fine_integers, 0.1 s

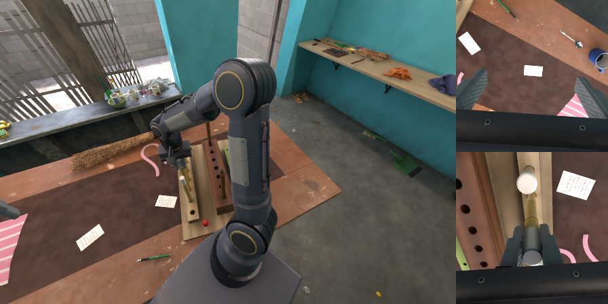R 430 -230 266, 0 0 -100, 56 83 1, 19. L 406 185 517, 0 0 -100, 0 100 0, 110. Base. Head -49 50. Camera 23 -58 831, 42 -48 -77, -76 -66 0
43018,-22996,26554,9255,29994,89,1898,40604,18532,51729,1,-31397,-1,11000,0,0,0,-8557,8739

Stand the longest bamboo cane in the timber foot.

43066,-22933,27681,9252,29990,94,0,40614,18535,51721,0,-31408,-2,11000,14,10,3,-8554,8739
